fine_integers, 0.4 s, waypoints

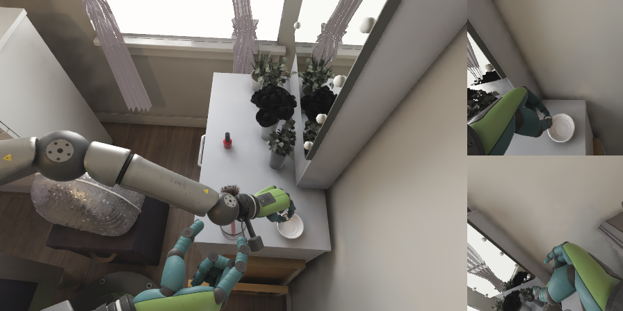R 558 -104 429, 74 61 -27, 63 -77 -1, 34, tips 15 13 124, 15 80 125, 6 44 74, -10 40 66, -21 39 59. L 769 -79 100, 31 -28 -91, -95 -4 -31, 0, tips 15 -39 124, 16 -58 125, 6 -44 67, -10 -42 59, -21 -40 54. Camera 526 -188 824, 26 42 -87, 86 -51 2
55762,-10391,42868,-20942,-7426,-15839,3350,1480,1337,12433,1541,8014,12492,639,4361,7386,-986,4039,6583,-2105,3920,5938,76899,-7853,10025,-21514,21581,-6652,0,1477,-3867,12440,1601,-5781,12545,646,-4419,6656,-997,-4165,5924,-2138,-4046,5363

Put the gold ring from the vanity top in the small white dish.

55758,-10370,42870,-20932,-7436,-15836,3349,1493,1319,12433,1543,8033,12493,641,4360,7343,-990,4026,6534,-2160,3918,5973,76793,-8787,7089,-21189,21704,-6726,0,1573,-4347,12250,1704,-5351,12347,644,-4408,6544,-997,-4265,5724,-2138,-4146,5263
